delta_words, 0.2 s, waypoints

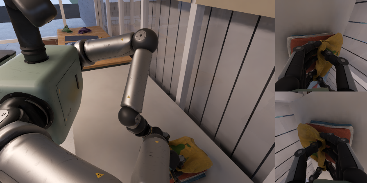R 173 650 418, 54 79 29, -75 61 -27, 3, tips 0 -5 143, 23 6 144, 0 16 147, -23 6 144. L 131 649 529, 58 79 21, 70 -61 36, 5, tips 0 7 143, 23 -8 145, 0 -15 147, -23 -9 145. Base. Camera 754, 0 55 83, 100 -1 0

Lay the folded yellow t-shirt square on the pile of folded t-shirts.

R left 5 down 4 near 3 tipright 1 close 3t500509496i500499500m500489496r500499499 L left 6 down 4 near 3 tipright 1 close 5t500489495i500503498m500509497r500504499 B500500500
